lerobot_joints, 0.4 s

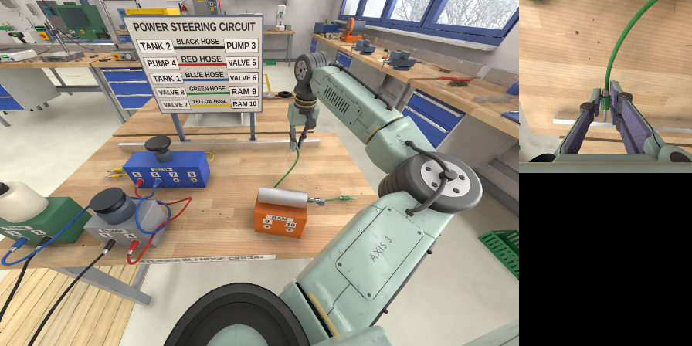R joints 77 105 -76 84 102 -101 20, 702 -298 140, 7 -2 -100, 16 99 -1, 14. Torso joints 616. Base. Head -16 44. Camera 235 -23 500, 69 -20 -69, -28 -96 0
{"j1.pos": 76.5, "j2.pos": 104.9, "j3.pos": -76.3, "j4.pos": 84.3, "j5.pos": 102.2, "j6.pos": -101.1, "j7.pos": 20.0, "grip.pos": 12, "t1.pos": 616.5, "forward.pos": 0.0, "left.pos": 0.0, "turn_left.pos": 0.0, "pan.pos": -16.1, "tilt.pos": 44.0}

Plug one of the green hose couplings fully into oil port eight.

{"j1.pos": 73.6, "j2.pos": 102.7, "j3.pos": -74.1, "j4.pos": 94.1, "j5.pos": 103.8, "j6.pos": -100.6, "j7.pos": 7.2, "grip.pos": 6, "t1.pos": 617.4, "forward.pos": 0.1, "left.pos": 0.0, "turn_left.pos": 0.0, "pan.pos": -16.0, "tilt.pos": 44.0}
